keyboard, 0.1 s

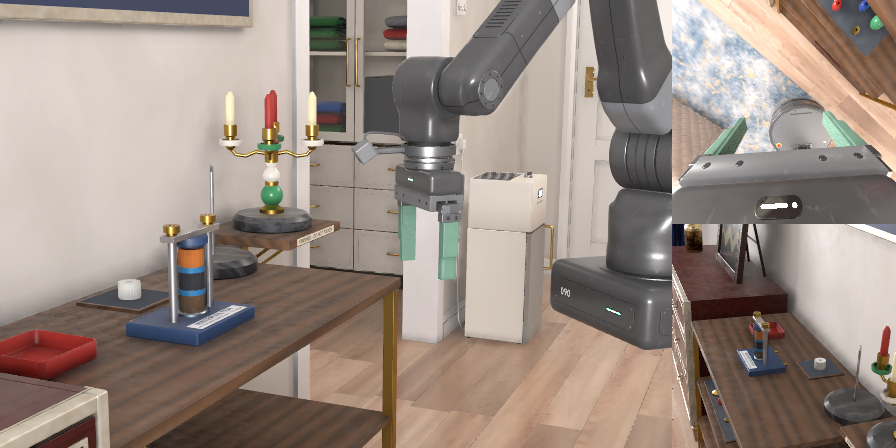R 118 276 1267, 0 100 0, -34 0 94, 110. Base. Camera 476, 0 18 98, 100 0 0

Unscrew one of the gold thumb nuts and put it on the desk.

B 16 7 -3.0
